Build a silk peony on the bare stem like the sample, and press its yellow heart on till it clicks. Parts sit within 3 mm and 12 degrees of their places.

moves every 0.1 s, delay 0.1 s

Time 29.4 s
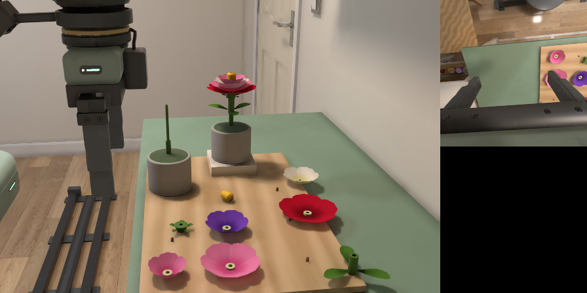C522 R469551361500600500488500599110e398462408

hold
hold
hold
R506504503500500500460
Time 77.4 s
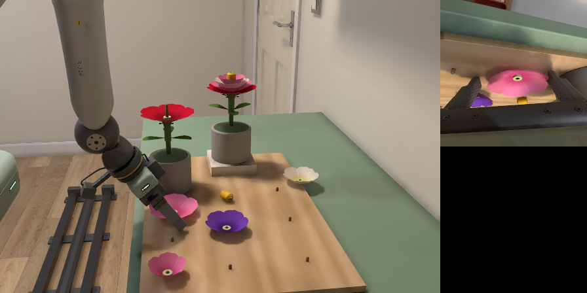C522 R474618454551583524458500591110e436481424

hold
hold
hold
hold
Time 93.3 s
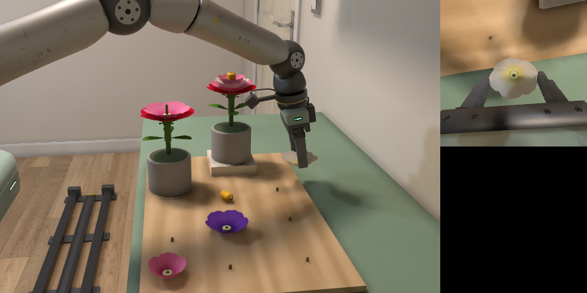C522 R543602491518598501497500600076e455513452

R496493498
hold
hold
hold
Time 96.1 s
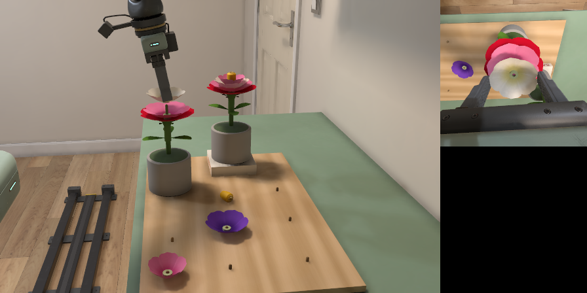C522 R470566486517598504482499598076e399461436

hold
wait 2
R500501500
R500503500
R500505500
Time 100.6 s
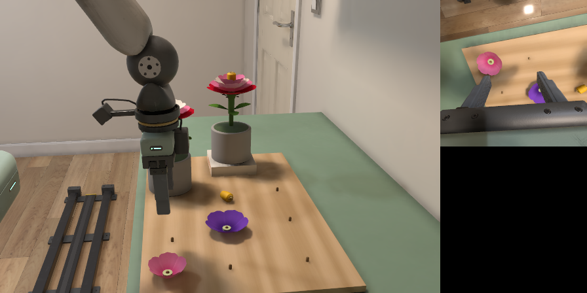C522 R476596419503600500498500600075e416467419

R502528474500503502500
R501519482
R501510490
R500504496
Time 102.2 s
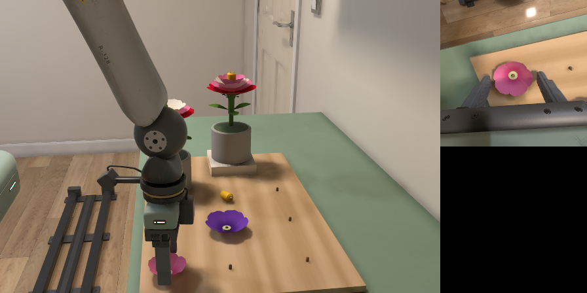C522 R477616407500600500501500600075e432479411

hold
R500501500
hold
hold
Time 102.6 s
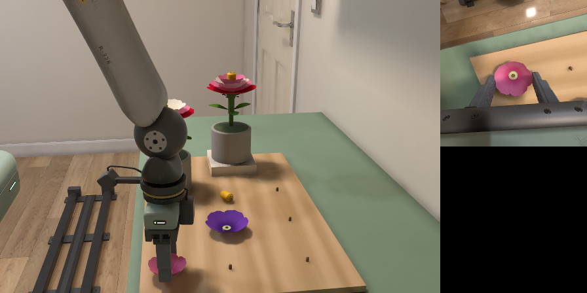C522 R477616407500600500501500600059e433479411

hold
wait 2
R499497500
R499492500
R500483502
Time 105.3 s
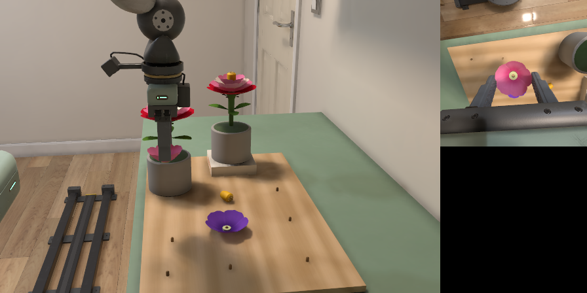C522 R473576444498600500492500600057e404462428

R496470541501497501500
R496472541500497501500
R497478543500497501500
R497485546500497501500
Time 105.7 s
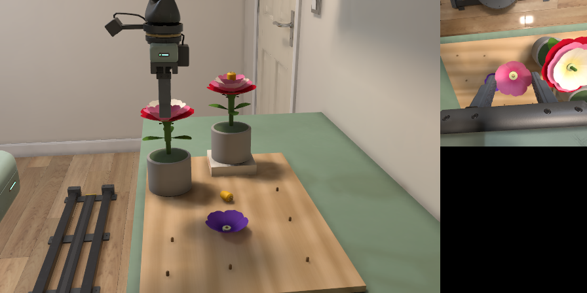C522 R472565460497600500488500599057e401462430

R497493546500497501500
R496500544501497501500
R497508534501498501500
R498512523500498500500
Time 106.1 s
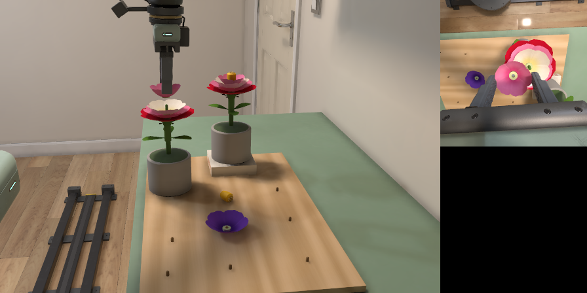C522 R470561482495600500483499598057e406464437

R499511512500499500500
R500508503
R501505499
hold
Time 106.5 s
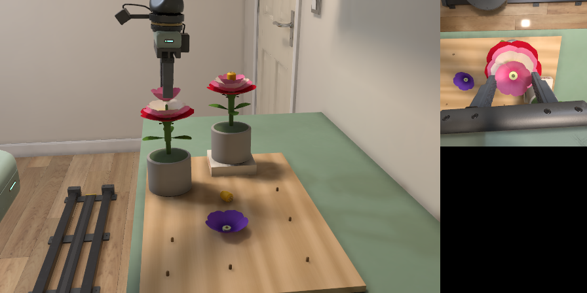C522 R470565487495600500481499598057e409465438

hold
hold
R500501500
R499503500
R499504500
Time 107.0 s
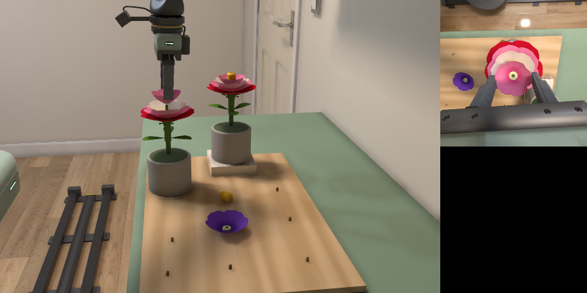C522 R470566487495600500481499598057e409465438

R500505500
R500505500
R500504500
hold
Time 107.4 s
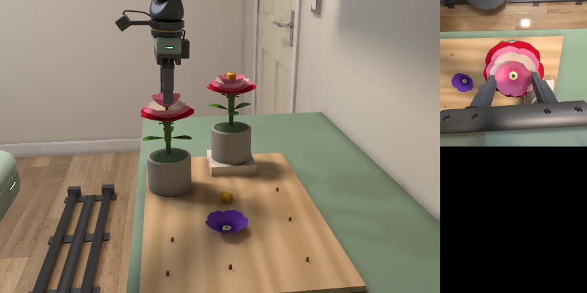C522 R470568487495600500481499598057e410466439

hold
hold
R500502500
R500504500
R500505500
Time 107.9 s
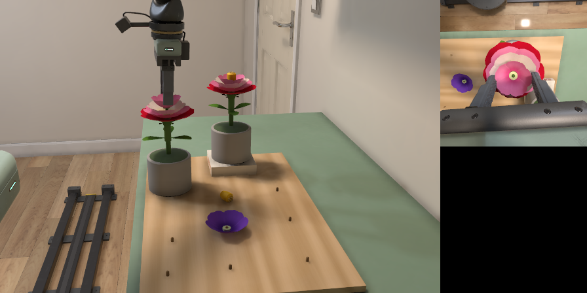C522 R470569487495600500481499598057e410466439

R500504500
hold
R500501500
hold
hold
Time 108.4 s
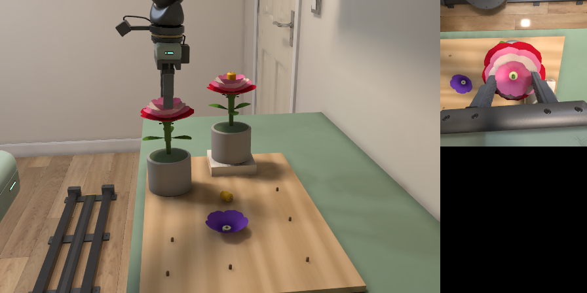C522 R470571487495600500481499598057e411466439

R500500500500500500515
hold
hold
hold
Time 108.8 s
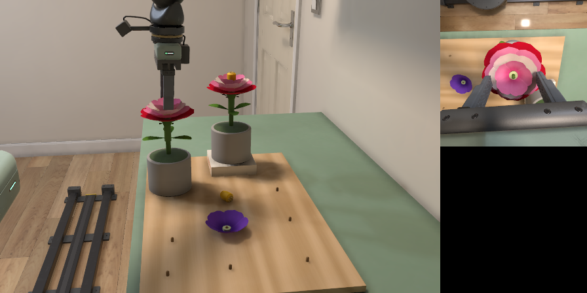C522 R470571487495600500481499598072e411466439

R500499500
R500495500
R502490500500501500500
R507487497501503501500
R512487493501506503500
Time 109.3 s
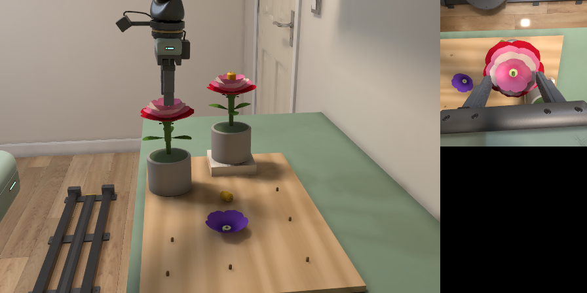C522 R471567486495600500484499599072e410466438

R520491488502511505500
R526496485502514506500
R528502484502516507500
R526506485503516507468
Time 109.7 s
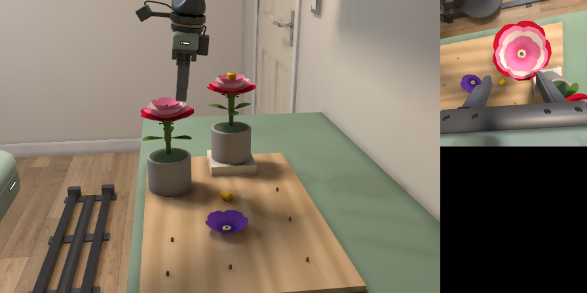C522 R481565480486599505504495600072e417469437

R522514488503516507500
R518522490503516507500
R515529493502516507500
R513532493502516507500
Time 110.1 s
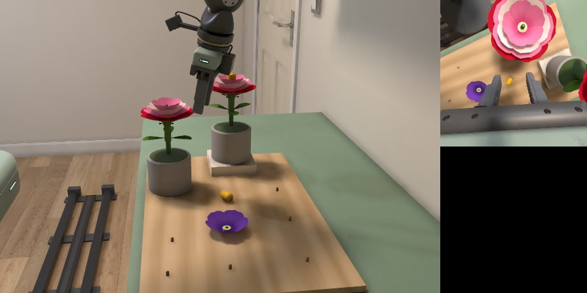C522 R490573476478597514529493596040e429476436

R511533495503516507500
R511533495503516507500
R513533494503516507500
R513533495502516507500
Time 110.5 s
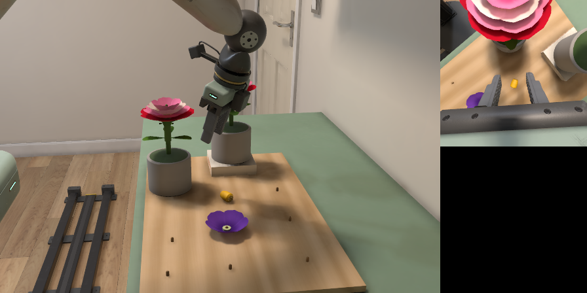C522 R495586474472593523549494587040e437482435

R512533494502517506500
R512532495503516506500
R512530494503515506500
R511528495502514506500
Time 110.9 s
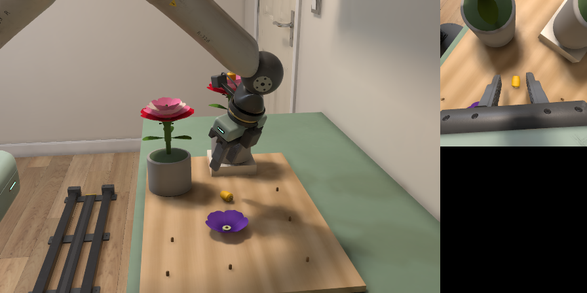C522 R501602471470589535571497570040e449495432

R507521497502511504500
R505513498501507502500
R503506499
R501502500
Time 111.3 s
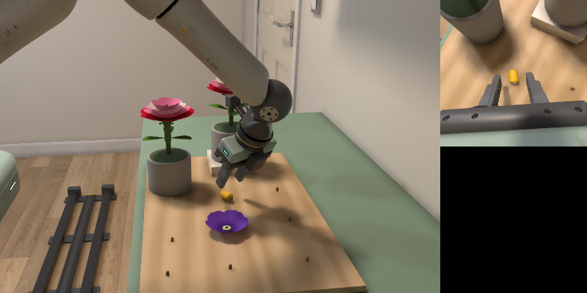C522 R503609470470587539579500561040e453501430

hold
hold
R499503500
R499507499500499501500
R499512499500498501500e506509496
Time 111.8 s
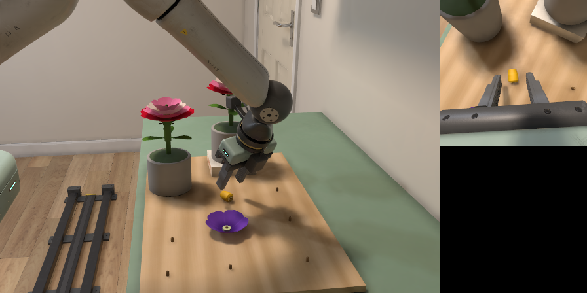C522 R503609470470587539579500561040e453501430

R500515499500498500500
R500515499
R500514500
R500510500
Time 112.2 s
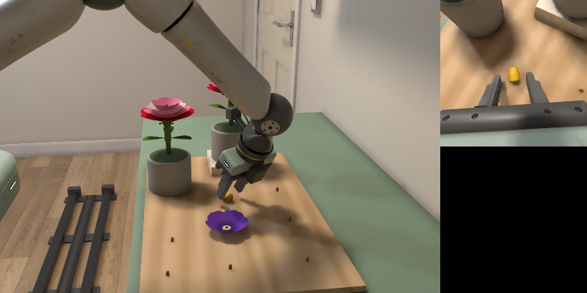C522 R503616469468587539578500563040e456506429

R500506500
R500503500
hold
hold
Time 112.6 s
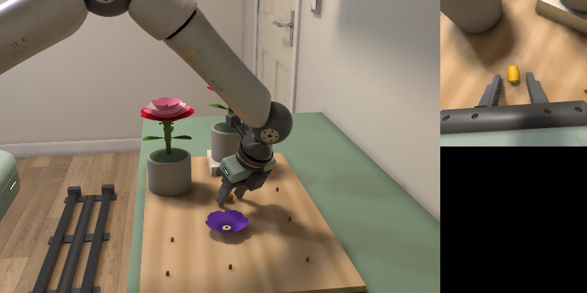C522 R503619469468587539578500563040e457507429

R500499500500500500460
hold
R500500500
hold
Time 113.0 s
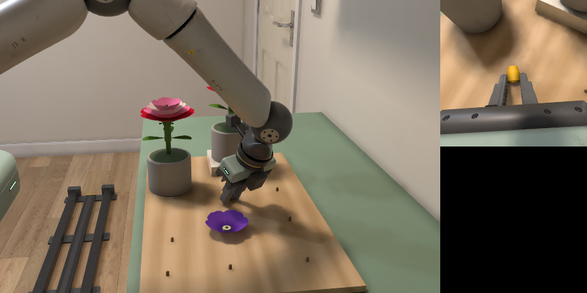C522 R503618469468587539578500563019e457507429

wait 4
R500501500
hold
hold
R500498500
R500492500
R499482500499500499500
R498474500498500498500
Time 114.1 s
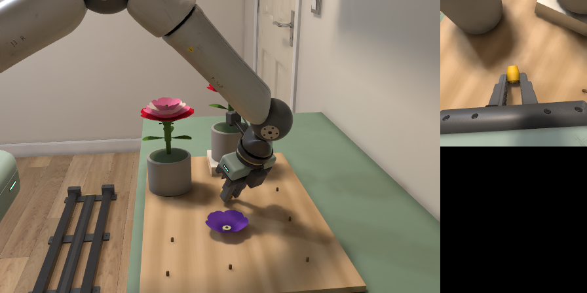C522 R503616469469587539578500563019e456506429

R497470501495500496500
R496472502492500495500
R496479503492500495500
R497488502494500496500
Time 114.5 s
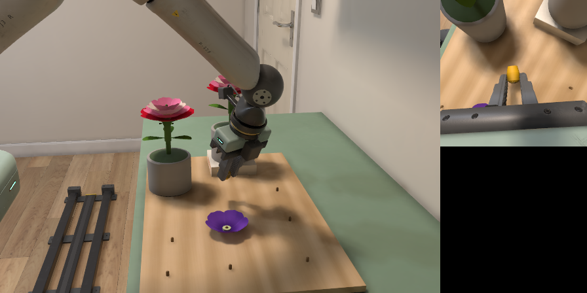C522 R501603470475592530578501563019e447493434

R498495500
R499498500499500499500
R500500500
hold
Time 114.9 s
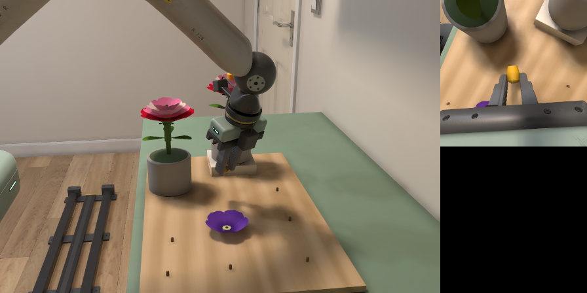C522 R501602470477594527578501563019e445491435

R500500500
R499496501498500498500
R497491501495501496500
R494484503491501494500
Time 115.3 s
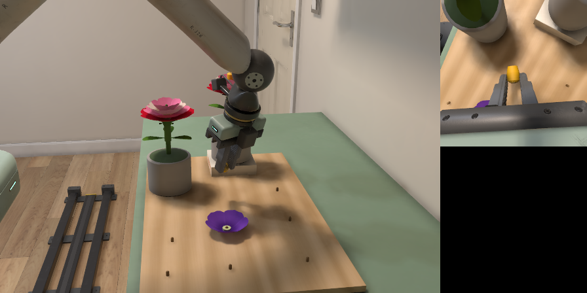C522 R500600470479595525578501562019e444490436

R492478503487501491500
R491475504485501489500
R491473504484501489500
R491472504484501489500
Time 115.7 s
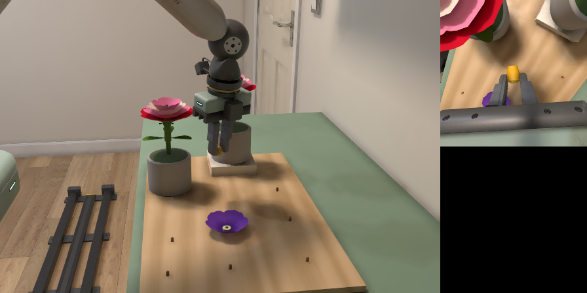C522 R497591472493600506579501561019e433481444

R491472504484501489500
R491471504484501489500
R491471504484501489500
R490471504484501488500
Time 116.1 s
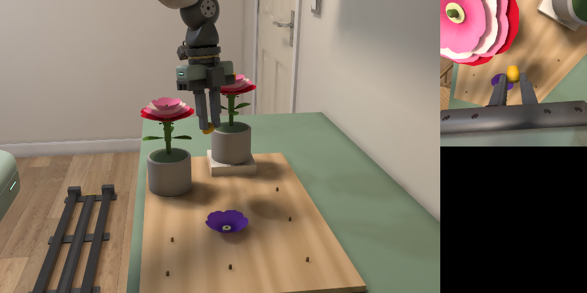C522 R492576474512597479581502559019e415472454

R490471504484501489500
R491471505484501489500
R490472505484501489500
R486478507484501489500
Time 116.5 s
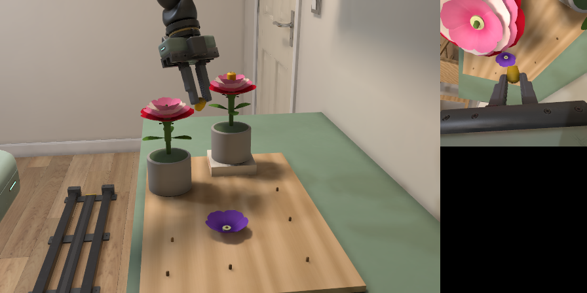C522 R488564476528586457582502557019e404469459

R483484509484501488500
R479490512484501488500
R476495514485501489500
R476497514485501489500
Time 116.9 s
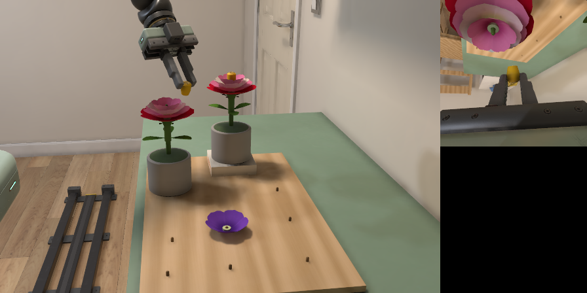C522 R479558481541567438583501556019e396471467

R477499513485502490500
R481504511488501492500
R488509508492501494500
R494511503496501497500
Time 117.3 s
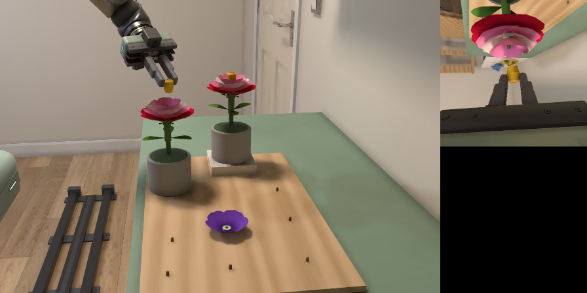C522 R471559485547550428584500555019e393474475

R498510501
R499506500
hold
hold
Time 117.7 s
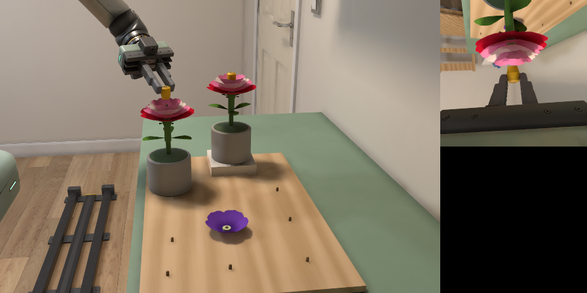C522 R470563486548548426584500554019e393477479

hold
R501502500
R501505500
R500507500
R500509500
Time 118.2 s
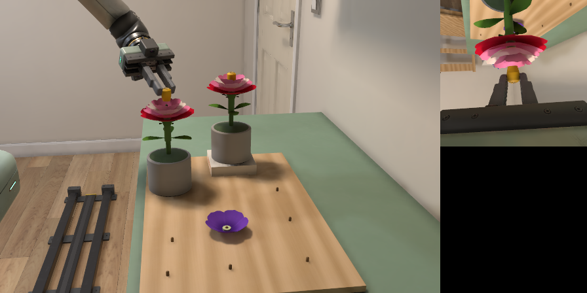C522 R470564486547548426584500554019e393478480

R500510500
R500509500
R500508500
R500508500
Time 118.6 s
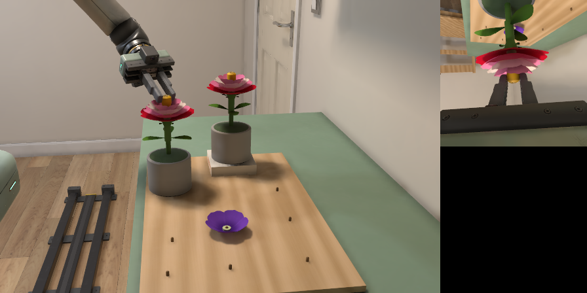C522 R470568486548548426584500554019e394480482

R500509500
R500511500
R501512500
R501512500
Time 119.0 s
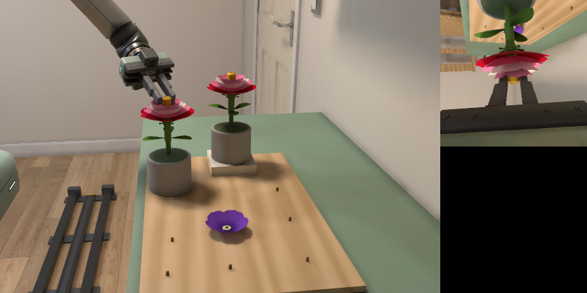C522 R470569486548546425584499554020e394481483

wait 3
R501510500
R501509500
R501505500
R502502500
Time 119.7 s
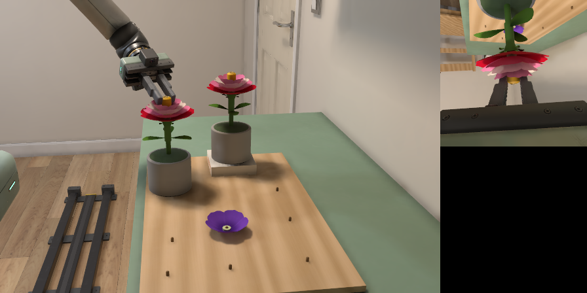C522 R470569486548546425584499554020e394481483

R502501500
R502499500
hold
hold
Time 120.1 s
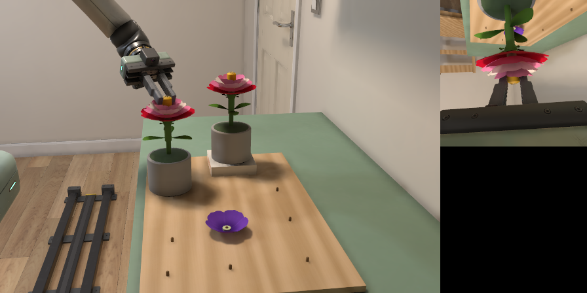C522 R470569486548548426584500554020e394480482

R500499501
hold
R500499500500500500510
hold
hold
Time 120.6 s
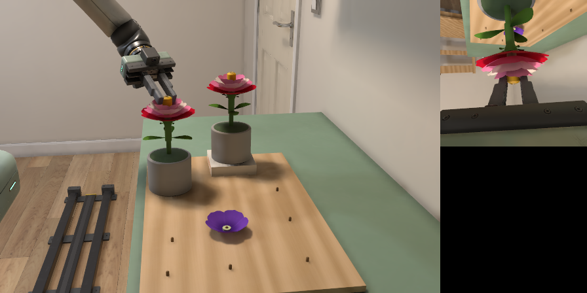C522 R471568486547548426584500554030e394480482

hold
hold
R500498501
R499493502
R498486503
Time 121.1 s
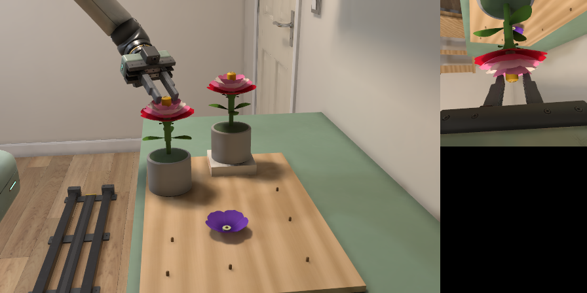C522 R470567486547548426584500554029e394479481

R496480505500500500540
R494473508500500500540
R493468511500500500540
R492466512500500500540
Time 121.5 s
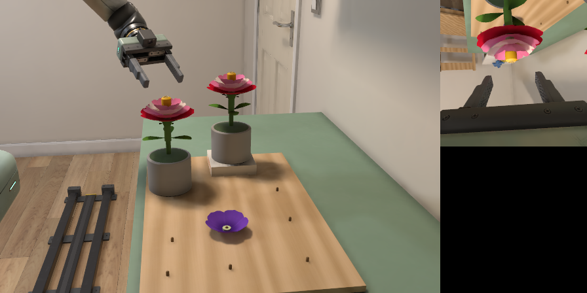C522 R468557489547548426584500554083e392476478

R492469512
R494476510500500500500
R496485506
R498493503
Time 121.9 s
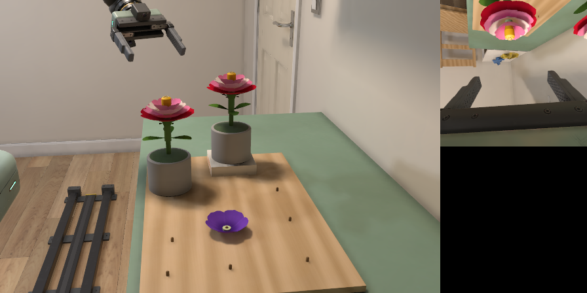C522 R465545494547549427584500554110e389473474

hold
hold
hold
hold
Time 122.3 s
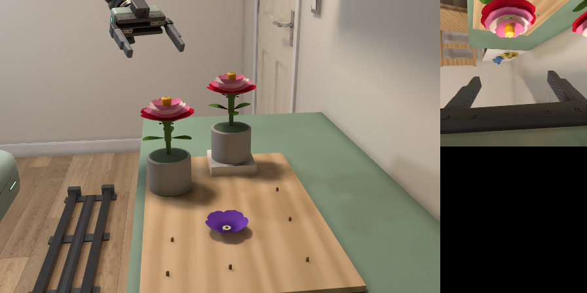C522 R465544494548549427584500554110e389473474

hold
hold
hold
hold
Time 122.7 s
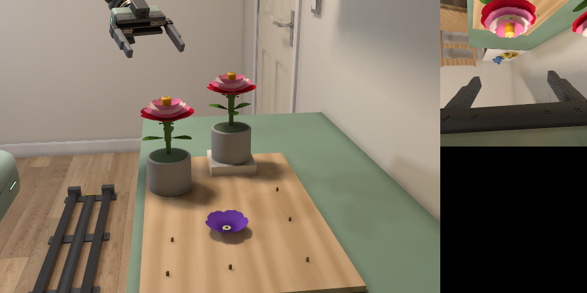C522 R465544494548549427584500554110e389473474

hold
hold
hold
hold
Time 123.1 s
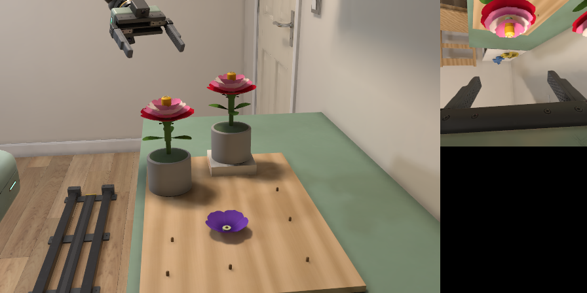C522 R465544494548549427584500554110e389473474

done
